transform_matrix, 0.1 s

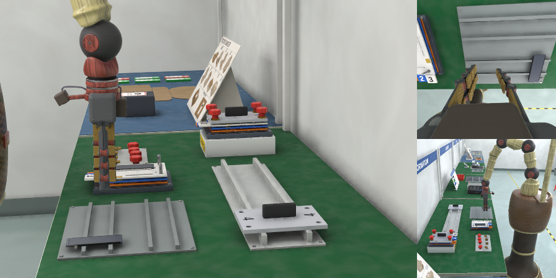R 420 -175 890, -3 3 -100, 1 -100 -3, 50. Base. Camera 469 -1563 1277, 12 97 -22, 99 -12 -2
matrix: 1.000 0.006 -0.029 0.420 0.007 -1.000 0.030 -0.175 -0.028 -0.030 -0.999 0.890; gripper: 0.050
base: 0.000 0.000 0.000

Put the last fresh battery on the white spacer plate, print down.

matrix: 1.000 0.006 -0.022 0.410 0.006 -1.000 0.012 -0.230 -0.022 -0.013 -1.000 0.890
